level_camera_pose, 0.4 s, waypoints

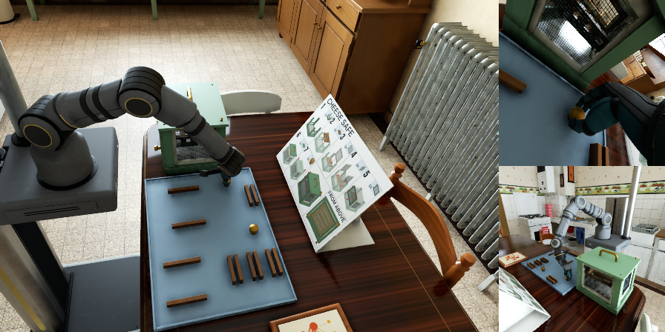R -6 857 828, 1 100 0, 1 0 100, 22, tips 13 23 104, 18 58 105, 4 58 105. Base. Camera 889, 6 69 72, 100 -8 0
R498714457501600500501500600022t500500500i500500500m500500500 B500500500

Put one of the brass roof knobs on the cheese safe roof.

R498713457501600500501500600008t501507498i500493499m500498499
